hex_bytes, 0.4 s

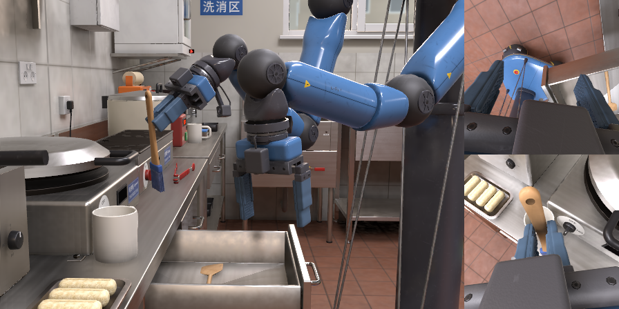R -149 84 1020, -65 63 -42, -62 -13 77, 16. L 68 213 802, 10 99 6, -82 5 58, 94. Camera 493, 0 14 99, 100 0 0

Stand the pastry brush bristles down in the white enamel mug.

A2F833AB77AD9BE9DFFF2800800800800800800000
